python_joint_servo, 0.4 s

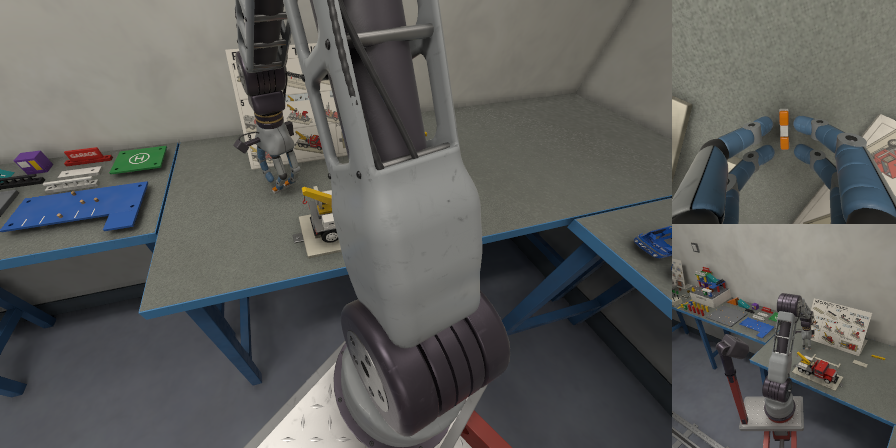R joints 19 28 110 0 43 -16, 799 -167 836, 0 0 -100, 100 -5 0, 22, tips 18 -19 147, 18 19 146, -18 19 147, -18 -19 146. Torso joints 300. Base. Camera 299 134 1271, 48 -48 -73, -71 -70 0
arm.servo_j([0.332, 0.480, 1.921, 0.001, 0.744, -0.286])
arm.gripper.move(0.022)
arm.move_thumb(0.018, -0.019, 0.147)
arm.move_index(0.018, 0.019, 0.146)
arm.move_middle(-0.018, 0.019, 0.147)
arm.move_ring(-0.018, -0.019, 0.146)
torso.move(0.300)
base.move(0.000, 0.000, 0.000)

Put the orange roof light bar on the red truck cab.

arm.servo_j([0.332, 0.501, 1.929, 0.001, 0.715, -0.285])
arm.move_middle(-0.018, 0.020, 0.146)
arm.move_ring(-0.018, -0.020, 0.146)
